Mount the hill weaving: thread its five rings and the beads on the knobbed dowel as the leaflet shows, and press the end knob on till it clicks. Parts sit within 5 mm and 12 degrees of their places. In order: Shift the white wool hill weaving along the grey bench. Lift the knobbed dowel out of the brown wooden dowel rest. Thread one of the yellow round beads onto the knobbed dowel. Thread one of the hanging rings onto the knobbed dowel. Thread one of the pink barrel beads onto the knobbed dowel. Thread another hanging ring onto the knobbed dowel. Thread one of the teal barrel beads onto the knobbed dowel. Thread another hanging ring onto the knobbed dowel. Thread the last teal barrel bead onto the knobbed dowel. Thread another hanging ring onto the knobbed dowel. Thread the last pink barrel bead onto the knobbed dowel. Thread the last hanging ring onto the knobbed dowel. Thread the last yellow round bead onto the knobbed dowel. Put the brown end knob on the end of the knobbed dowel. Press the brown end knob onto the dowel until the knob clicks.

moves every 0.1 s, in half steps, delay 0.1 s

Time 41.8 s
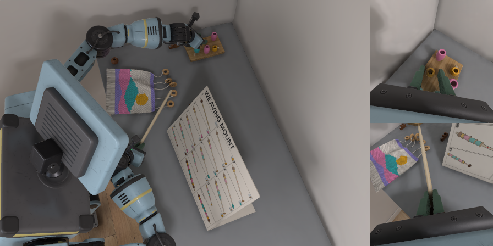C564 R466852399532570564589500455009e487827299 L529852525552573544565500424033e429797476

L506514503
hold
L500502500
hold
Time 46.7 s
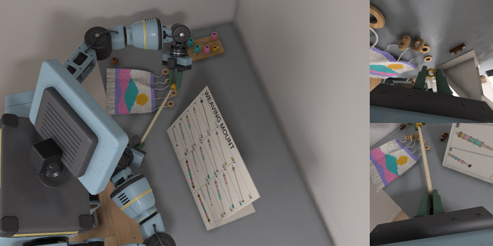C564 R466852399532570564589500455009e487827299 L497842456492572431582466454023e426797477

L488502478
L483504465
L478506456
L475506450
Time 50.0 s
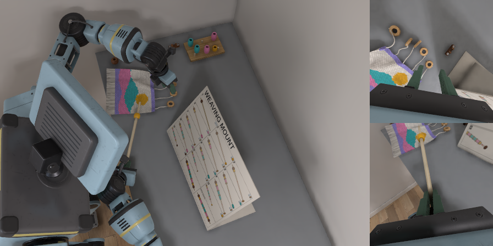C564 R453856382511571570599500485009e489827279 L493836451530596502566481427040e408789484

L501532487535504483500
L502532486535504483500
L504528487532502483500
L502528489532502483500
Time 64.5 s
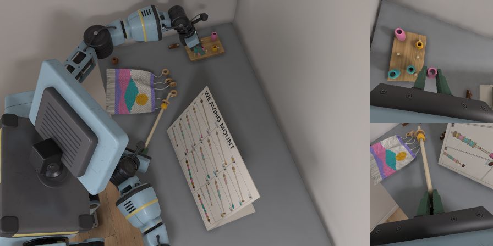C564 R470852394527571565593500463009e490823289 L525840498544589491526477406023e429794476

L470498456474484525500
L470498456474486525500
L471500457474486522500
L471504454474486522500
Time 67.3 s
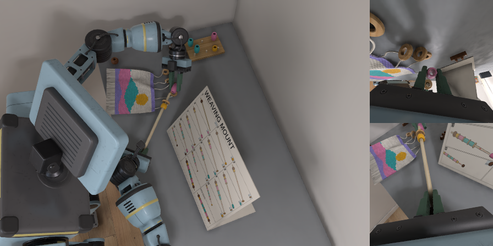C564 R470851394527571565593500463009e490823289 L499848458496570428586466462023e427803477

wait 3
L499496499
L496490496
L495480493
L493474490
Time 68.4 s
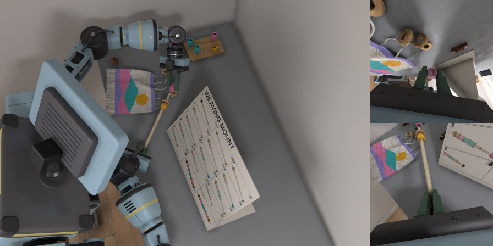C564 R470851394527571565593500463009e490823289 L496842454496570428586466461023e423801479

L487502469
L484504461e478496509
L483506457e479494508
L483504457
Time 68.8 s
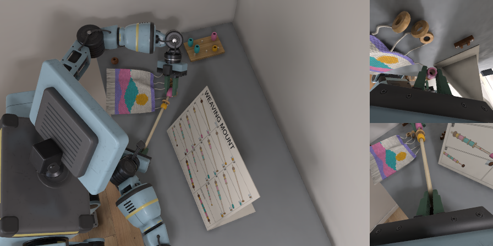C564 R470852394527571565593500463009e490823289 L493843447496570429586466461023e418800481

L487504469
L492502482
L497500492
hold
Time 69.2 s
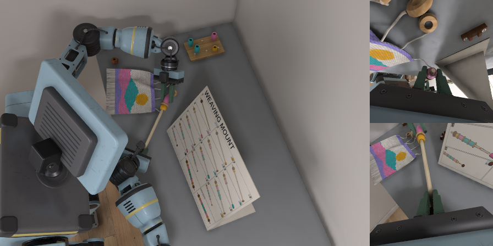C564 R470851394527571565593500463009e490822289 L491843441495570428586466461023e416800482

hold
hold
hold
hold
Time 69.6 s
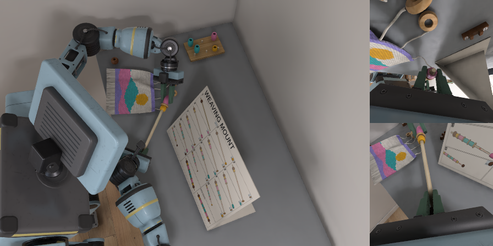C564 R470851394527571565593500463009e490822289 L491843441495570428586466461023e416800482

hold
hold
hold
hold
L500500500500500500517
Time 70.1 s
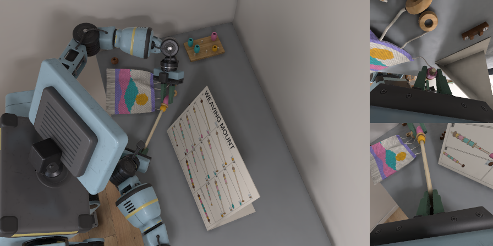C564 R470851394527571565593500463009e490822289 L491843441495570428586466461023e416800482

hold
hold
hold
L502496504
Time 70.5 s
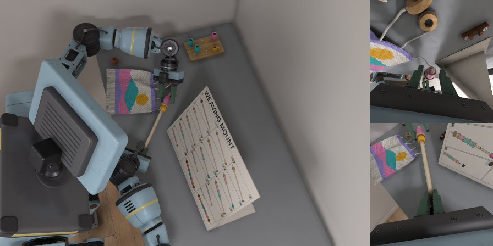C564 R470851394527571565593500463009e490822289 L491843441495570428586466461040e416800482

L502488513
L501478523504498498500
L504472531511498497500
R497500503 L506476532521496495500
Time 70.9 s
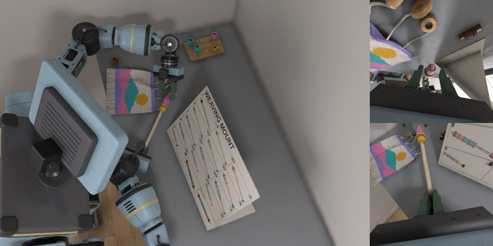C564 R470851394527571565593500463009e490822289 L491839445497572431586466461040e416799482

R493502507500498500500 L507484525529494495500
R487504518500496500500 L507490522534494493500
R477504531501494501500 L509490522535494491500
R469506539501490501500 L509490522535494491500
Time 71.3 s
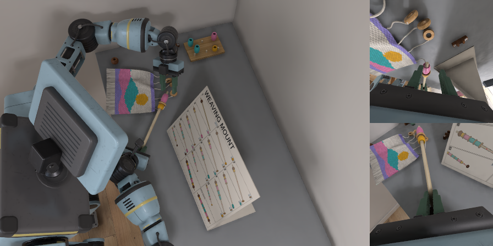C564 R466852398524571566594500465009e489823293 L493836451504587451586472458040e414794483

R464508545500488500500 L508490521538494491500
R462510547500488500500 L508490521538494491500
R466508542500490500500 L508488524537494493500
R474506534500492500500 L507490522537494493500e500480497
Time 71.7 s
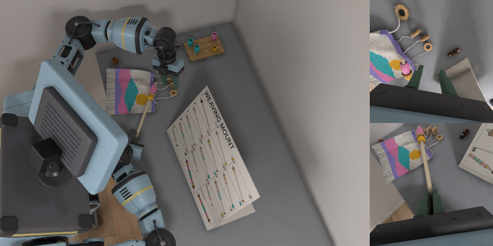C564 R459854407519571568596500473009e486824303 L495834456512597477587478455040e413791482

R483502522 L506494520536494490500e500478497
R491500510501498499500 L506500514536494490500e499488499
L505510507535494491500
L503522503537492493500
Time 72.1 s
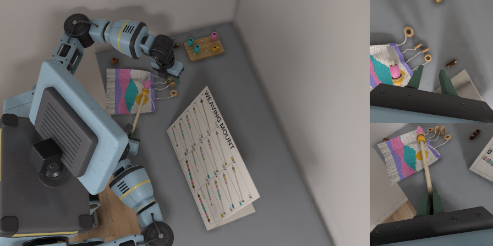C564 R456854411517571568597500476009e485825306 L496834459520598506588485454040e413788482

R500500500 L503526500537492493500
L500528497537494493500
L500528497538494491500
L500528497538494491500
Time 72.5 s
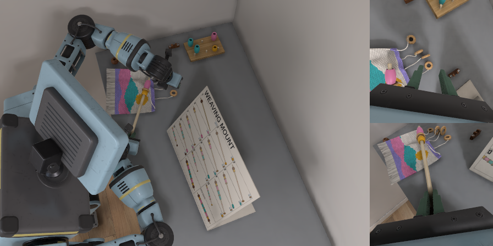C564 R456855411517571568597500476009e485825306 L496840459524592531589492456040e416788481

L500526497535494491500
L500524497535494491500
L500524497535494491500e540498480
Re503494500 L500520497531494493500e540500480
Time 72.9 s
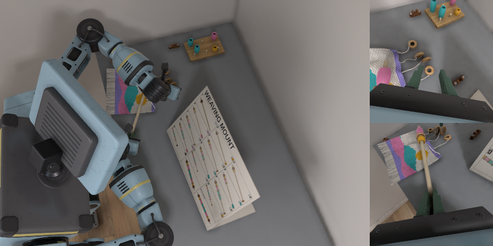C564 R456855411517571568597500476009e485825306 L496845458528578556591497459040e423789478

L500512497522496496500
L501508499513498498500
hold
hold
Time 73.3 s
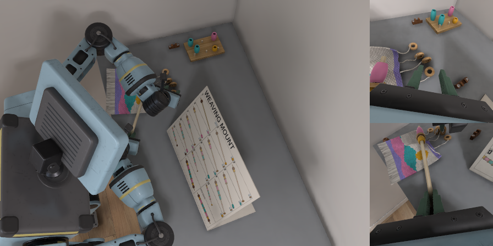C564 R456855411517571568597500476009e485824307 L497848458528568567592500461040e430790475

hold
L500506503
L500514506
L500526511
L503534514
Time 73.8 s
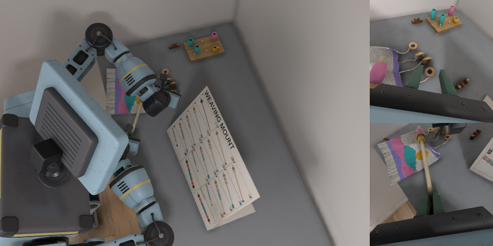C564 R456855411517571568597500476009e485824306 L497850459528568567592500461040e430792475

L505532513
L505526510
L502516507
L502510504
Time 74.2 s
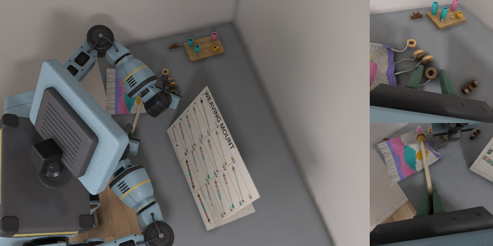C564 R456855411517571568597500476009e485824306 L498857461528569567592500461040e430794475

hold
L500502500
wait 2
L500502500500500500460
hold
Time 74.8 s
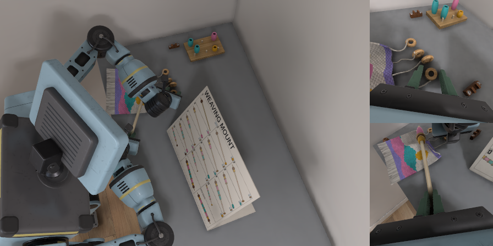C564 R456855411517571568597500476009e485824306 L498857462529568567592500461040e430795475

hold
hold
hold
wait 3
L499490501499500501500
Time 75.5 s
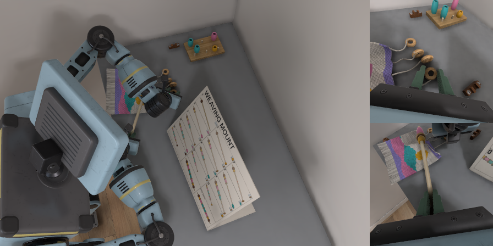C564 R456855411517571568597500476009e485824306 L498857462529568567592500461030e430795475

L499478501496500502500
L501474499486502501500e479482511
L503478497477504501500
L501486499470506500500
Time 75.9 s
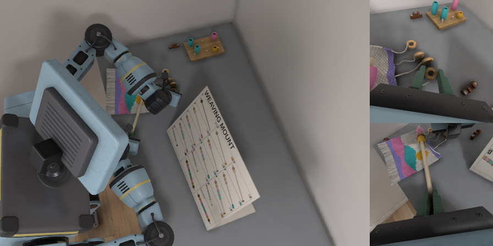C564 R456854411517571568597500476009e485824306 L498853462529573562592497460030e426792477

L500496500466508501500
L501500499463508502500
L503500497460506502500
R504498498 L501498496462508503500
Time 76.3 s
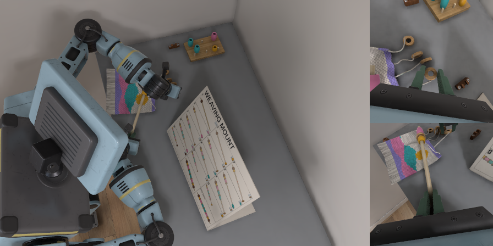C564 R456855411517571568597500476009e485824306 L498852461531585542590489457030e418792481

R508498494 L500498497463508502500
R514498488 L500498497463506502500
R521496484 L501498496463506502500
R526494478 L501498496463508502500
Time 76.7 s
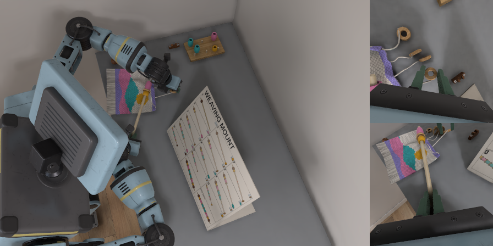C564 R459854409517571568597500476009e487824303 L498852460530595511587477457030e410795484

R529494475 L500496497463508502500
R530494473 L498494496462508503500
R532494475 L498496496462506503500e492504503
R532492475 L500494497463506502500
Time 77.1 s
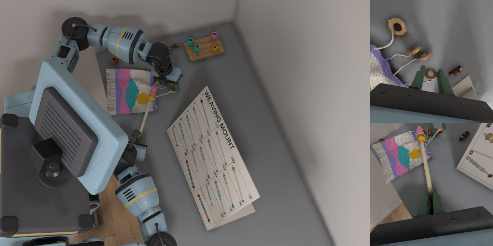C564 R465853403517571568597500476009e489823295 L498851459528594481585467460030e407796485

R529492475 L500492497463508502500
R529494475 L498492496463508502500
R529496475e508486464 L498494496463506502500
R527494476e507488466 L500492497462506503500
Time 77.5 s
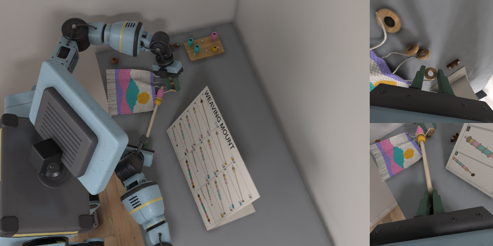C564 R472852397517571568597500476009e491821287 L498849458525585454584457466030e407799485

R523496481e504494472 L500492497463508502500
R518496487 L500492497472506501500
R511498491 L499494499479504502500
hold
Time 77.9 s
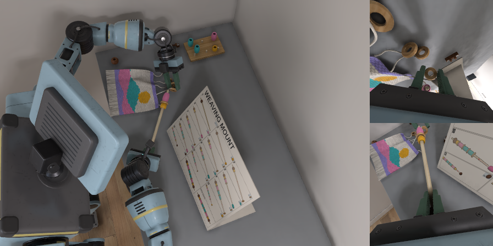C564 R476851394517571568597500476009e491819283 L498847458521572434583451473030e410801484

L499500499497500500500
L500500500
hold
hold
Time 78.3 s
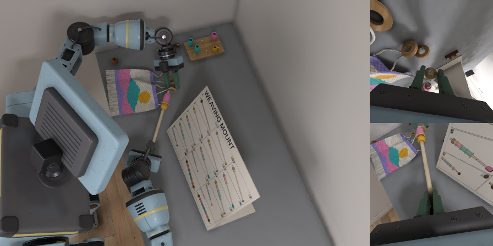C564 R476851393517571568597500476009e491819283 L498847458521570431583450474030e410802484

hold
L496494499
L493486499
L489478498
L486474495
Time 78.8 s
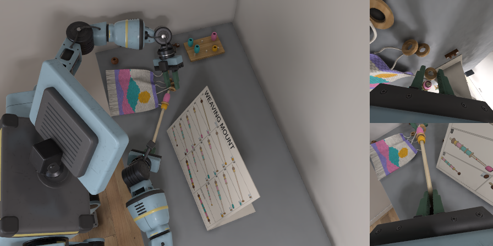C564 R476851393517571568597500476009e491819283 L497845458521570431583450474030e409801484

L487480491
L491490486
L494496480
L493500475
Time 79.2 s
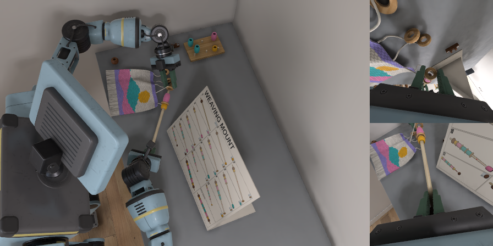C564 R476851393517571568597500476009e491820283 L494841455521570432583450474030e406800485

L491502462
L490504455
L491504462
L495502476e496492502
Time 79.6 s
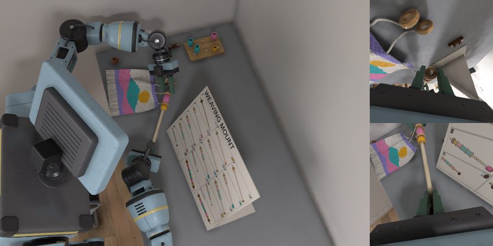C564 R476851393517571568597500476009e491819283 L492842447521570432583450474030e403800486

L497500489
L498500496
hold
hold
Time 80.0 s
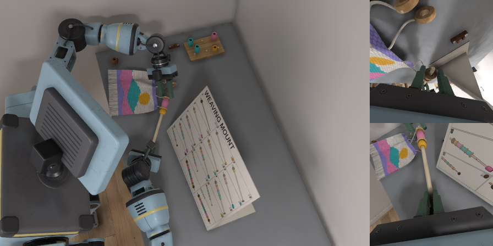C564 R476851393517571568597500476009e491820283 L491842445521570432583450474030e403799486

hold
L500500500500500500510
L500500500500500500503
L500498503
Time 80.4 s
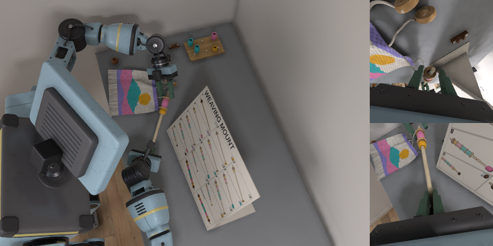C564 R476851393517571568597500476009e491820283 L491842445521570432583450474036e403799486

L498490511
L495482523501500499500
L500480535510500498500
L508482545517502496500
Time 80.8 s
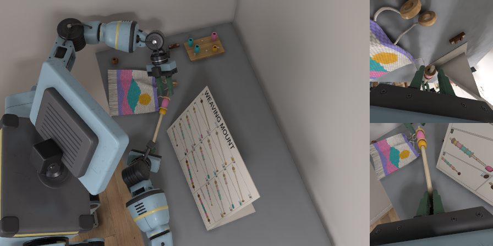C564 R476851393517571568597500476009e491820283 L491839450521572434583451473033e402798486

R499500501 L516492550527502495500
R497500506 L523504554534500493500
R496500510 L526510554536500490500
R492502514501502501500 L526510554538500491500
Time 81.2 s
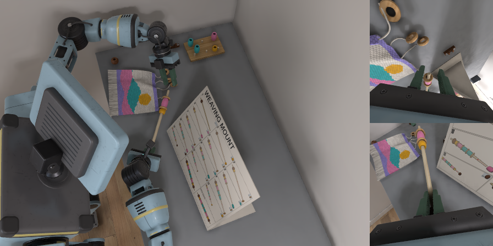C564 R476851394517571568597500475009e491820284 L495839460525582449580453463033e404797485

R491502519 L528508553538500491500
R492502520500502500500 L528508553538500491500
R491502519500504500500 L526508554538500491500
R492500514 L528506553536500490500
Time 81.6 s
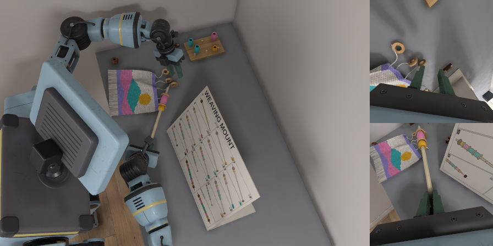C564 R474851399519571568596500473009e491821289 L502841473531592477577461449033e408795484

R495500512 L528504553536500490500
R499500507 L526504554538500491500
L526506554538500491500e513492495
R499500501 L528504553536500490500e511492497
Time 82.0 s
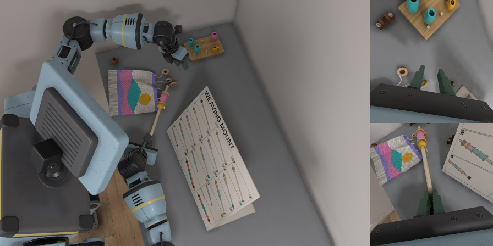C564 R473851400519571568596500473009e490821291 L508842485538592504574472439033e410794484

L528502553536500490500e511496497
L526502554538498491500
L526502554538500491500
L528502553536500490500
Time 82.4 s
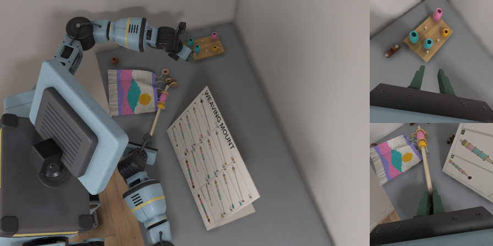C564 R473852401519571568596500473009e490821291 L514843497544585529573485433033e413794483

L528500553536500490500
L526500548535500491500
L520500540531500493500
L514500529522500493500
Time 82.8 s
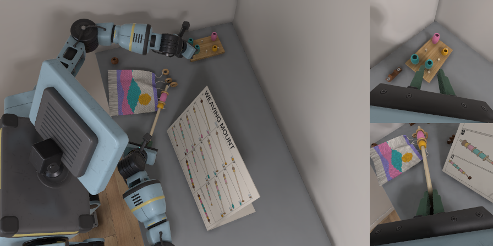C564 R473851401519571568596500473009e490821291 L520843507549573548572496431033e416795482

L506500514511500497500
hold
hold
L500500500
hold
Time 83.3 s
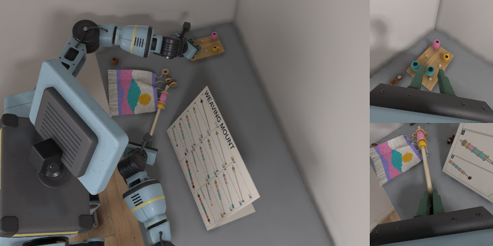C564 R473851401519571568596500473009e490821291 L521843509550568553572500431033e417796482

hold
hold
hold
hold
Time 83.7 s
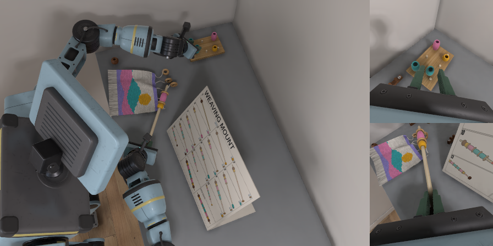C564 R473851401519571568596500473009e490821291 L521843510550568553572500431033e417796482

hold
hold
hold
hold
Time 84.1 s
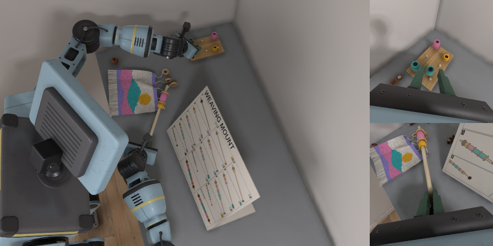C564 R473851401519571568596500473009e490821291 L521843510550568553572500431033e417796482

hold
hold
L503506503
L504514504
L506524508
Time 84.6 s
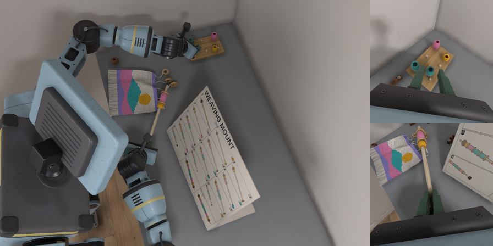C564 R473851401519571568596500473009e490821291 L521844510550568553572500431033e417796481

L509530511
L509530511
L507526510e513504495
L503518506e508500497
